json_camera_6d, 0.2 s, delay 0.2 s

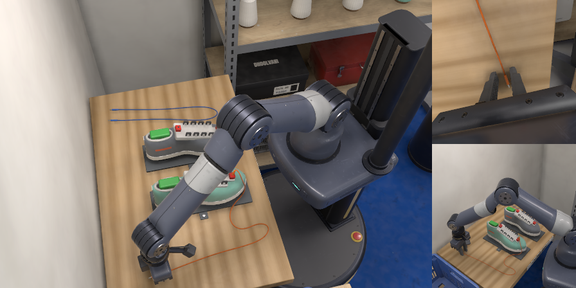R -147 339 1244, 0 57 82, 34 78 -53, 24. Base. Camera 1239, 0 -56 -83
{"arm": {"position": [-0.147, 0.339, 1.244], "rotation": [0.941, -0.280, 0.188, 0.337, 0.775, -0.534], "gripper": 0.024}, "base": [0.000, 0.000, 0.000]}

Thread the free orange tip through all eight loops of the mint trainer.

{"arm": {"position": [-0.147, 0.344, 1.251], "rotation": [0.943, -0.276, 0.185, 0.333, 0.776, -0.535], "gripper": 0.024}, "base": [0.000, 0.000, 0.000]}
